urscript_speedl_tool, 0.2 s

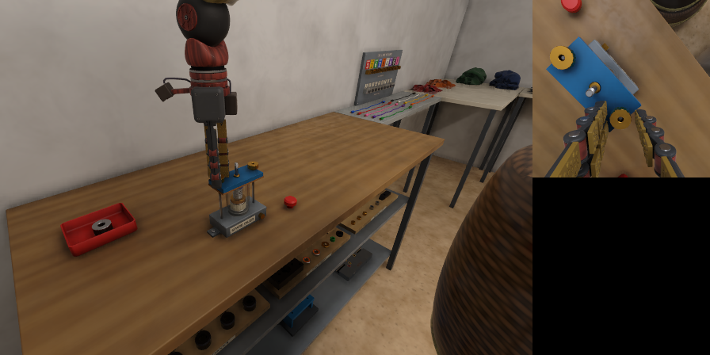R -99 261 483, 0 100 0, 6 0 -100, 34. Camera 409, 1 49 87, 100 -1 0

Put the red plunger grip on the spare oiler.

speedl(in_tool([0.001, -0.001, -0.055, 0.00, 0.00, -0.04]), a=5)
rq_move(189)
